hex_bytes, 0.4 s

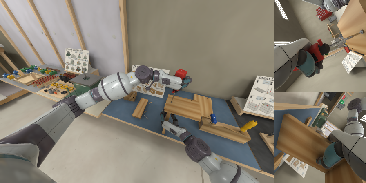R 219 515 415, 18 -2 98, -98 1 18, 12, tips 21 40 153, 24 71 154, 5 72 154. L 283 261 441, 91 3 40, -40 9 91, 0, tips 13 -55 141, 27 -39 131, 7 -43 97. Base. Head 22 38. Camera 1448, 0 62 79, 100 0 0

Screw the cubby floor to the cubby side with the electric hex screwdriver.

800800800800800800FFF7EB7FA8027F87F07F980080080083580A801800800800FFF800800800800800800800800800800800800800800
